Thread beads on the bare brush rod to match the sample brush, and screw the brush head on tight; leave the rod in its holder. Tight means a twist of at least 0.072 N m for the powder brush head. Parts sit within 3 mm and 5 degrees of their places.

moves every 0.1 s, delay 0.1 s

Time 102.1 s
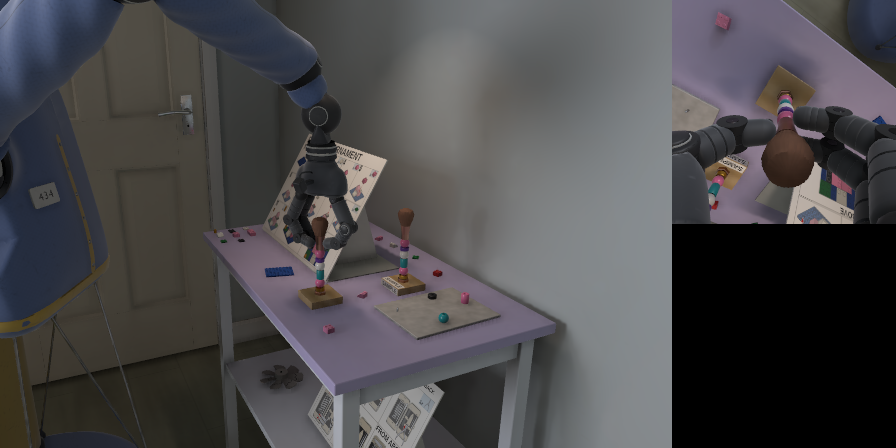C518 R495597520500600500409500542013t500481658i515517660m485517660e437472435

R499498502500450500500
R499498502501450500500e494487509
R499499502501450500500
R499499502500449499500
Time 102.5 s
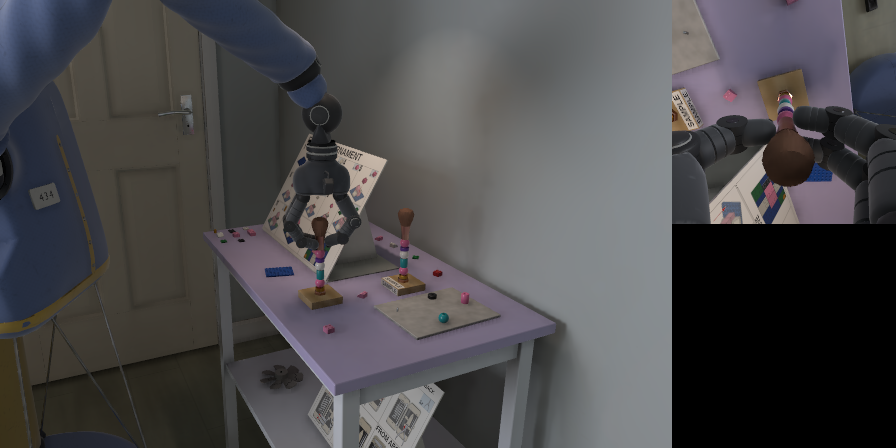C518 R495597521500600500405500469013t500481658i515517660m485517660e434465439

R498499502500449499500e493488512
R498498502501450500500
R498498501501450500500e492487512
R498499500500450500500
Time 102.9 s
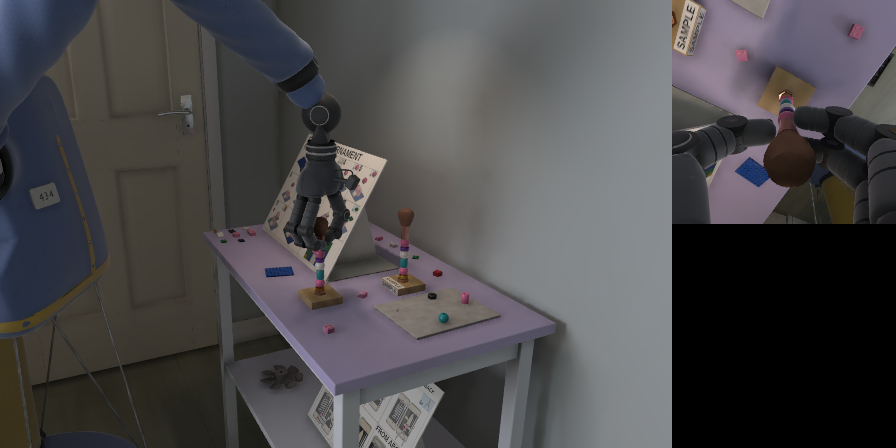C518 R494597521500600500452500412013t500481658i515517660m485517660e431459445

R498499501500449500500
R498499501501449500500e493488513
R498499501501450500500
R498498500500450500500
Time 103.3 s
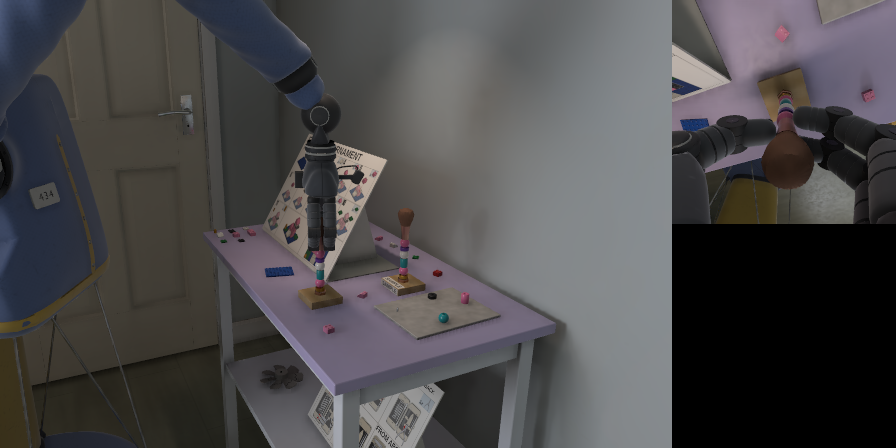C518 R494597521500600500525500403013t500481658i515517660m485517660e427453451

R498499500500449499500
R499499501501449500500e491489516
R499498500500451500500
R499498500500467500500
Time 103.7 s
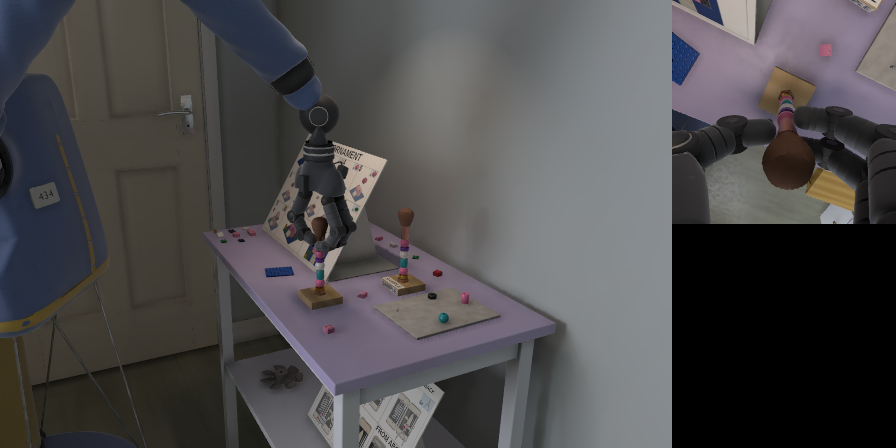C518 R494597521500600500585500448013t500481658i515517660m485517660e423447459

R499498501500487500500
hold
R499499500500500500500
R499499501
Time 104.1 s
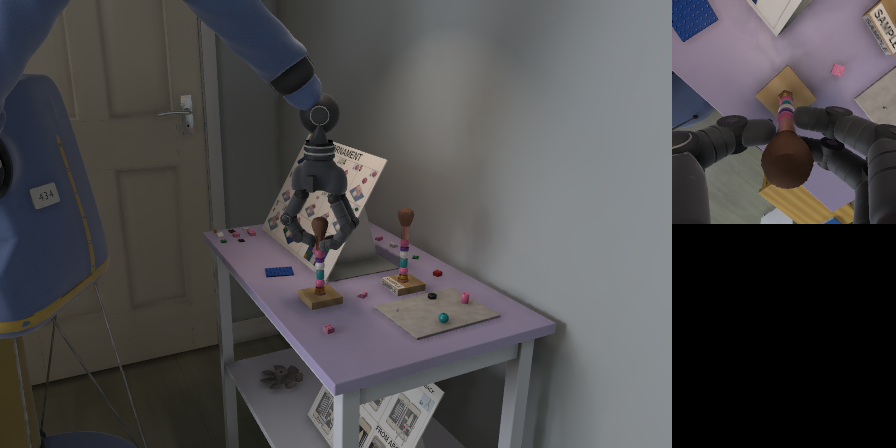C518 R494597521500600500594500466013t500481658i515517660m485517660e422447460

Rt500503500i500498500m500497500
Rt500505500i500495500m500495500
Rm500495500
Rt500504500i500495500m500495500
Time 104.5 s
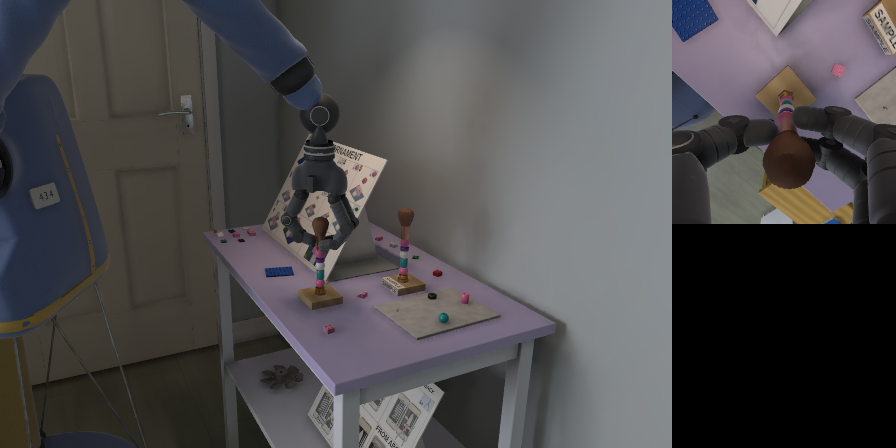C518 R493597521500600500594500466007t500485658i515514660m485514660e422447460

Rt500498500i500495500m500500499
R499499501500502500500i500495500
R499499501500505500500t500500499i500498499m500499499e507508490
R499499501500518500500t500504498m500497499
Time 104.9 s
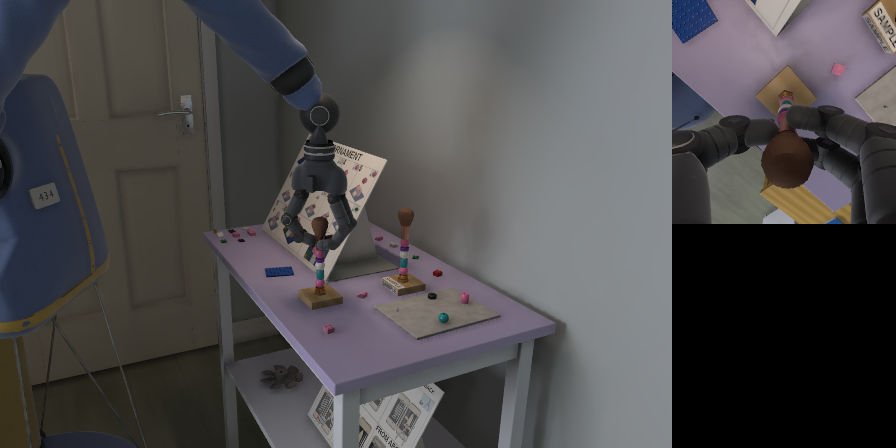C518 R493597521500600500593500463006t500483659i515510661m485513660e423448458

R500499501500533500500t500507497i500497497m500495498
R500499502499544500500t500507497i500496497m500494498
R500499502499549500500i500495497
R500498502499550499500t500506496m500494497e511514485
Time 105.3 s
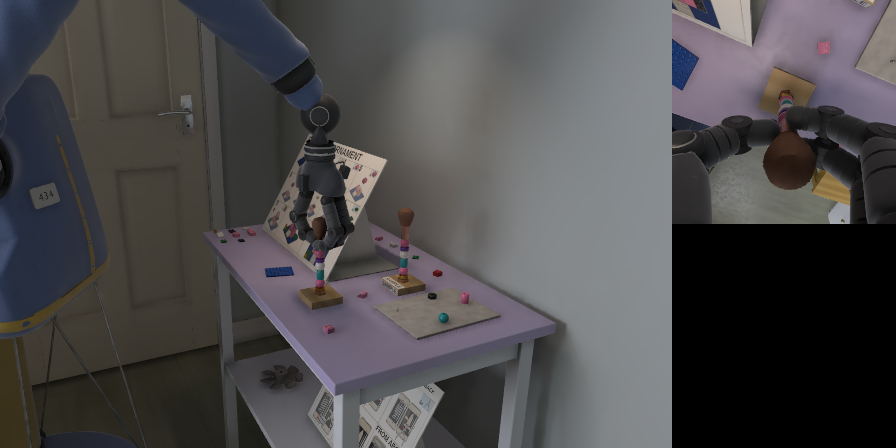C518 R494597521500600500563500423003t500485658i515510659m485512660e426452453

R500498501500551499500t500506497
R500498502500551500500i500495498m500494497e510515487
R500499501500551500500
R500499501499551500500
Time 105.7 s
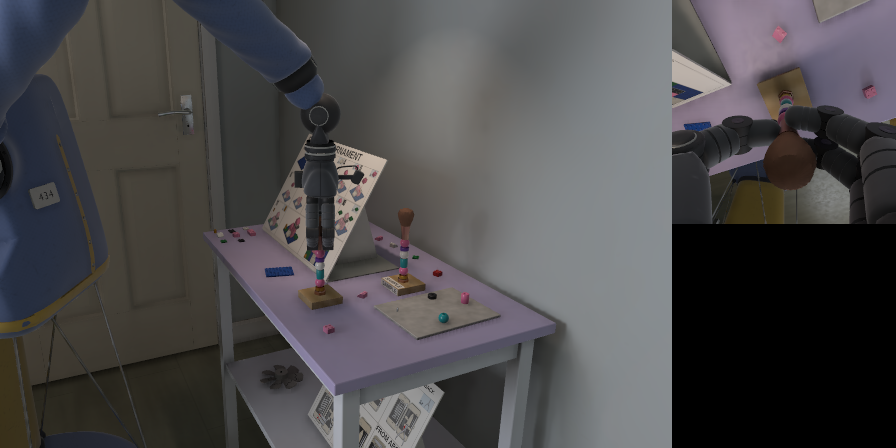C518 R494597521500600500484500401002t500486658i515510659m485511660e431459444

R500499501499551500500e511516489
R500499501499550500500
R500499500500550500500e509515489
R500499500500551500500
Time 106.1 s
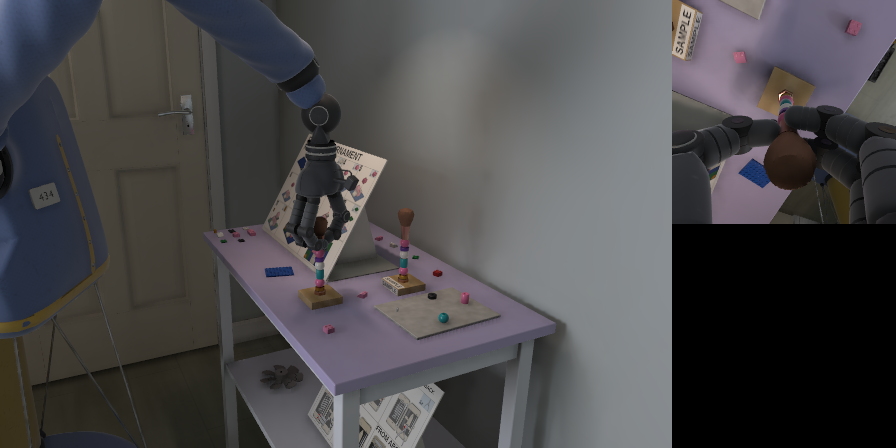C518 R494597521500600500420500440002t500486658i515510660m485511660e434465439

R500498500500551500500
R499499500499551500500e509515491
R499499500499550500500
R499499501499549500500e508514493
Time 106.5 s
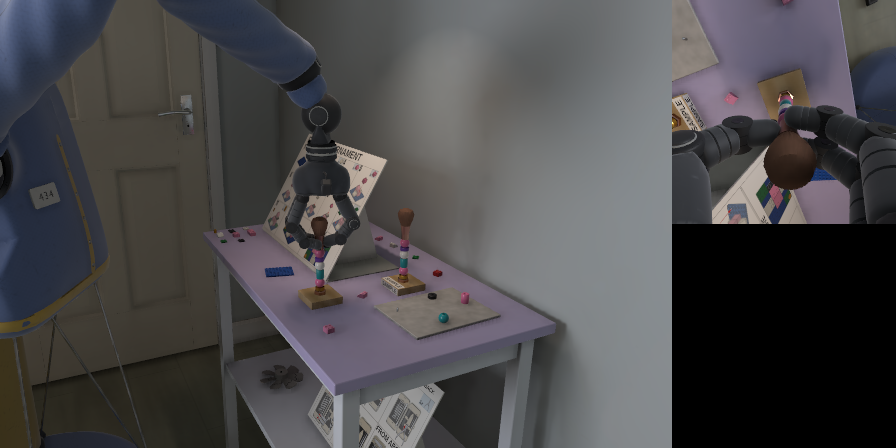C518 R495597521500600500401500511002t500486658i515510660m485511660e438471435

R499499500500548500500
R499498500500548500500e506514492
R499498499500548500500
R498499501500549500500e507514494
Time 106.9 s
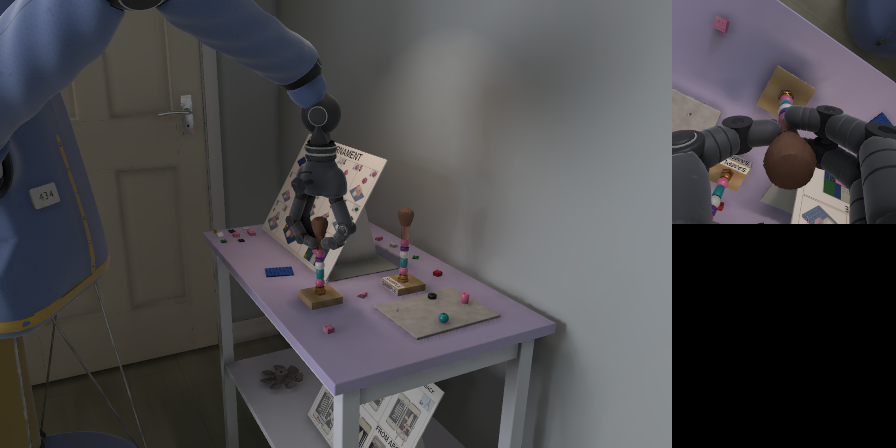C518 R495597520501600500426500567002t500486658i515510660m485511660e439476432

R498499501499549501500
R498499501499549501500
R498499501500549500500e506514494
R498499500500548500500
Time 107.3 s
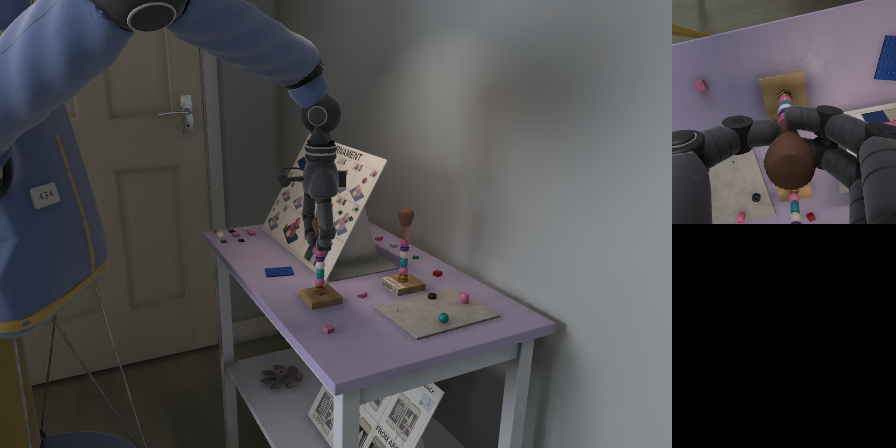C518 R494598520500600500499500600002t500486658i515509660m485511660e442482428

R498498501500548500500e505512495
R498499501499549500500
R498499502499548500500e506512497
R499499502500548500500
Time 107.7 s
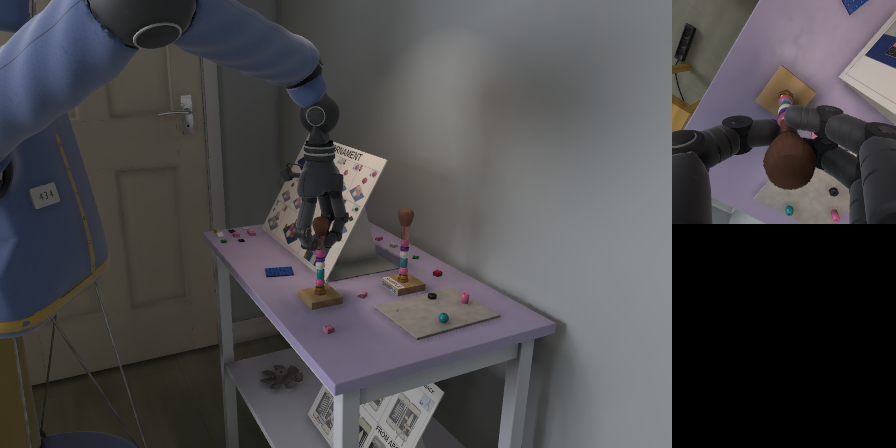C518 R494597520500600500566500575002t500486658i515509660m485511660e444487426

R499498502500549500500e505512497
R499498501499549500500
R499499502500537500500i500496498m500493496
R499499502500518500500
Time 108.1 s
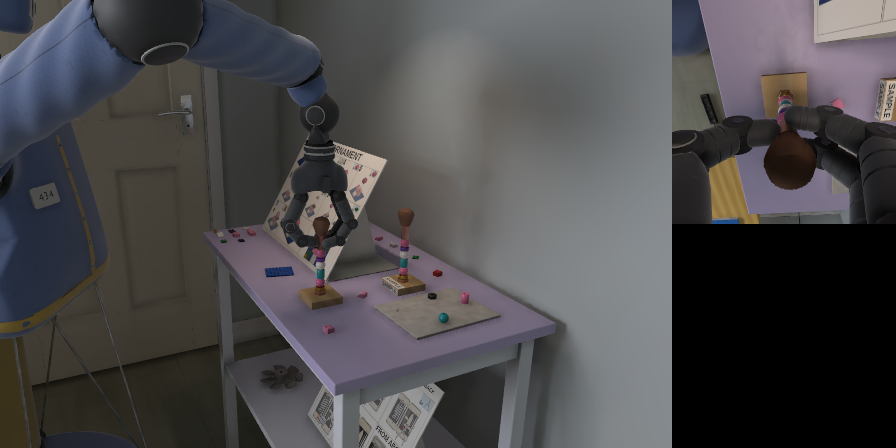C518 R494597521500600500598500519002t500486658i515509660m485511660e446492425

R499499501500505500500
Ri500497499m500494497
R499498501t500504498i500498499m500495497
R499498501500499500500t500502499i500499500m500497499e499496503
